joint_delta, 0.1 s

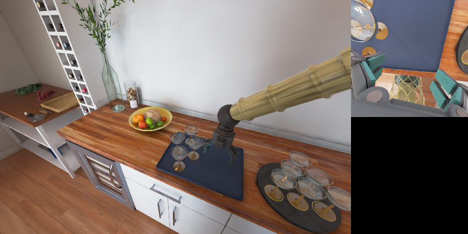R joints 136 9 40 114 -49 -45 76, 618 33 175, 0 0 -100, -17 -99 0, 112. Torso joints 743. Base. Camera 131 36 696, 75 35 -56, 42 -91 0

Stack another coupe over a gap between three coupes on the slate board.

R479472542477488486455501
